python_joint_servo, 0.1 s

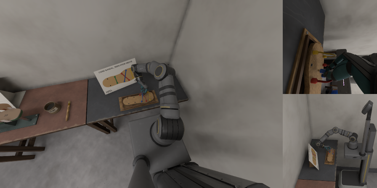R joints 18 69 38 72 152 -108 -27, 387 34 68, -50 34 -80, -72 -67 16, 0, tips 12 32 105, 14 46 106, 5 37 56. Torso joints 564. Base. Camera 5 142 740, 49 -12 -86, -24 -97 0
arm.servo_j([0.310, 1.209, 0.666, 1.261, 2.647, -1.893, -0.464])
arm.gripper.move(0.000)
arm.move_thumb(0.012, 0.032, 0.105)
arm.move_index(0.014, 0.046, 0.106)
arm.move_middle(0.005, 0.037, 0.056)
torso.move(0.564)
base.move(0.000, 0.000, 0.000)

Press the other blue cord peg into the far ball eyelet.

arm.servo_j([0.267, 1.200, 0.677, 1.259, 2.525, -1.910, -0.607])
arm.move_thumb(0.013, 0.040, 0.102)
arm.move_index(0.015, 0.038, 0.103)
arm.move_middle(0.005, 0.037, 0.057)
